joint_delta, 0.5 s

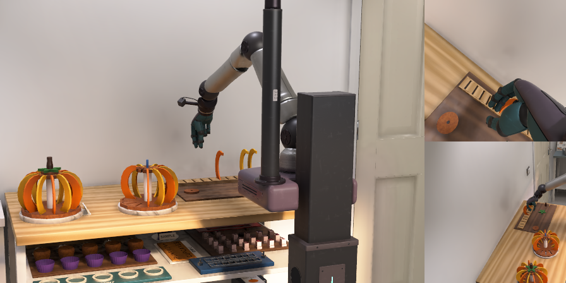R joints -12 42 -1 77 -12 32 19, 685 108 185, -10 -4 -99, 99 0 -10, 15, tips 15 32 125, 24 61 126, 6 62 126, -10 40 66, -21 39 59. Torso joints 772. Base. Camera -1805 968 637, 93 -34 -17, -34 -94 0

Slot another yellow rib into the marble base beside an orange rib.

R405566261458517517875499t500500500i500500500m500500500r500500500l500500500 B500500500
